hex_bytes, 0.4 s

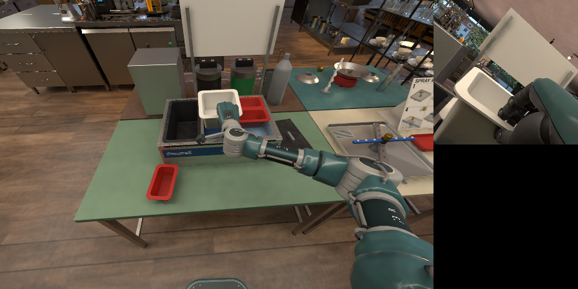R 17 443 540, -6 73 68, -10 -69 72, 0, tips 16 38 124, 23 52 126, 4 54 125, -12 55 121, -27 52 109. Base. Head -2 49. Camera 742, 0 75 66, 100 0 0

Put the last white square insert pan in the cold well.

8027B683F8BC7ED80DFFF7FC80480C80080080080080080080080080080880F8068047FF801800800
